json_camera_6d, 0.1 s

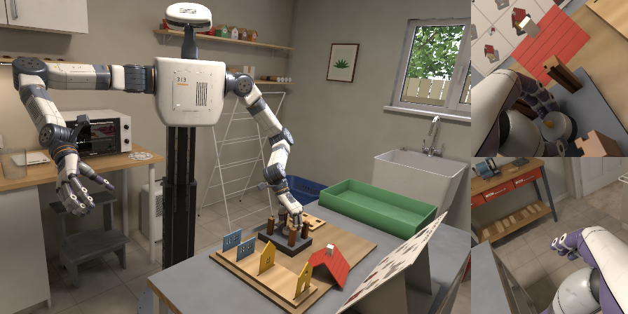R -343 99 789, 72 68 17, -4 29 -96, 96, tips 15 -12 123, 21 106 124, 4 106 125, -13 107 122, -28 104 102. L 204 279 1217, -7 96 28, -71 -25 66, 31, tips 15 -23 124, 24 -69 125, 6 -69 125, -10 -42 56, -22 -42 51. Base. Camera 1515, 7 -96 -29
{"right": {"position": [-0.343, 0.099, 0.789], "rotation": [0.697, -0.679, -0.232, -0.040, 0.286, -0.957], "gripper": 0.096, "thumb": [0.015, -0.012, 0.123], "index": [0.021, 0.106, 0.124], "middle": [0.004, 0.106, 0.125], "ring": [-0.013, 0.107, 0.122], "little": [-0.028, 0.104, 0.102]}, "left": {"position": [0.204, 0.279, 1.217], "rotation": [-0.704, 0.155, -0.693, -0.706, -0.249, 0.663], "gripper": 0.031, "thumb": [0.015, -0.023, 0.124], "index": [0.024, -0.069, 0.125], "middle": [0.006, -0.069, 0.125], "ring": [-0.010, -0.042, 0.056], "little": [-0.022, -0.042, 0.051]}, "base": [0.000, 0.000, 0.000]}

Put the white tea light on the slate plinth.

{"right": {"position": [-0.344, 0.098, 0.789], "rotation": [0.697, -0.679, -0.232, -0.040, 0.286, -0.957], "gripper": 0.096, "thumb": [0.015, -0.012, 0.123], "index": [0.021, 0.106, 0.124], "middle": [0.004, 0.106, 0.125], "ring": [-0.013, 0.107, 0.122], "little": [-0.028, 0.104, 0.102]}, "left": {"position": [0.203, 0.283, 1.219], "rotation": [-0.704, 0.155, -0.693, -0.707, -0.247, 0.663], "gripper": 0.016, "thumb": [0.016, -0.031, 0.123], "index": [0.023, -0.065, 0.125], "middle": [0.007, -0.064, 0.124], "ring": [-0.010, -0.042, 0.056], "little": [-0.021, -0.041, 0.051]}, "base": [0.000, 0.000, 0.000]}
